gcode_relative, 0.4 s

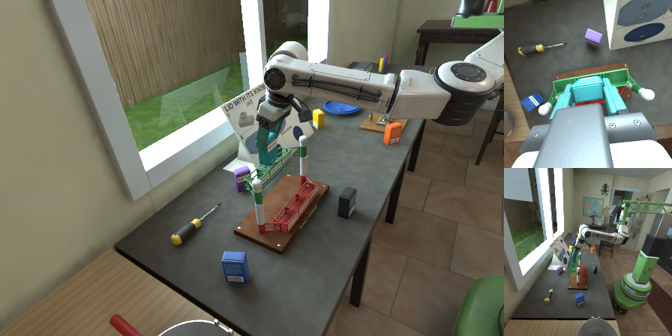R 790 461 240, 33 5 -94, 14 -99 0, 53. Base. Camera 302 997 622, 61 -58 -54, -73 -67 -10

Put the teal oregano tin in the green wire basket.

G91 G1 X-1.4 Y-0.8 Z-30.8 A0.0 B0.0 C0.0 S43.7
